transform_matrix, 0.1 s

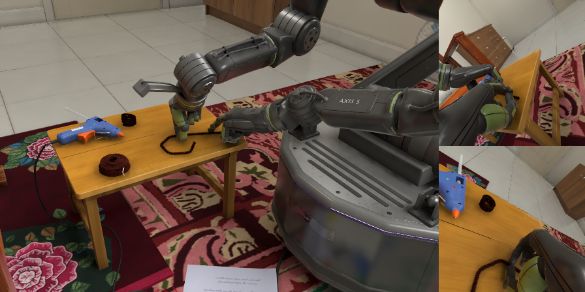R 379 -312 236, 1 -1 -100, -29 -96 0, 0, tips 18 34 107, 19 51 108, 6 44 69, -10 40 61, -21 39 56. L 287 -234 227, 19 -29 -94, -49 80 -35, 0, tips 33 -78 95, 29 -110 122, 5 -40 64, -10 -37 59, -22 -37 55. Camera 727 420 711, -45 -72 -52, -85 52 2
right matrix: 0.958 -0.286 0.009 0.379 -0.286 -0.958 -0.006 -0.312 0.011 0.003 -1.000 0.236; gripper: 0.000; thumb: 0.018 0.034 0.107; index: 0.019 0.051 0.108; middle: 0.006 0.044 0.069; ring: -0.010 0.040 0.061; little: -0.021 0.039 0.056
left matrix: -0.848 -0.493 0.193 0.287 -0.529 0.798 -0.287 -0.234 -0.013 -0.346 -0.938 0.227; gripper: 0.000; thumb: 0.033 -0.078 0.095; index: 0.029 -0.110 0.122; middle: 0.005 -0.040 0.064; ring: -0.010 -0.037 0.059; little: -0.022 -0.037 0.055

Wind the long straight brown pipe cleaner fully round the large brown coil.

right matrix: 0.995 0.102 0.010 0.381 0.102 -0.995 -0.002 -0.308 0.010 0.003 -1.000 0.237; thumb: 0.019 0.042 0.102; index: 0.020 0.044 0.104; middle: 0.006 0.044 0.066; ring: -0.010 0.040 0.059; little: -0.021 0.039 0.054
left matrix: -0.848 -0.494 0.193 0.286 -0.530 0.798 -0.286 -0.234 -0.013 -0.345 -0.939 0.227; thumb: 0.032 -0.077 0.094; index: 0.029 -0.109 0.121; ring: -0.010 -0.038 0.059; little: -0.021 -0.037 0.055
